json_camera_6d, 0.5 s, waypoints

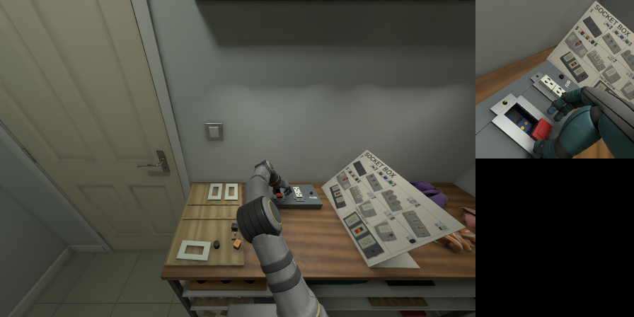R 215 175 802, 0 73 68, 100 0 1, 39, tips 13 13 104, 22 65 105, 5 65 105. Base. Camera 676, 0 -82 -57
{"arm": {"position": [0.215, 0.175, 0.802], "rotation": [-0.004, -0.683, 0.731, 1.000, 0.001, 0.006], "gripper": 0.039, "thumb": [0.013, 0.013, 0.104], "index": [0.022, 0.065, 0.105], "middle": [0.005, 0.065, 0.105]}, "base": [0.000, 0.000, 0.000]}

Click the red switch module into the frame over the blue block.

{"arm": {"position": [0.191, 0.169, 0.804], "rotation": [-0.003, -0.569, 0.822, 1.000, 0.000, 0.003], "gripper": 0.037, "thumb": [0.012, 0.015, 0.105], "index": [0.021, 0.064, 0.106], "middle": [0.005, 0.064, 0.106]}, "base": [0.000, 0.000, 0.000]}
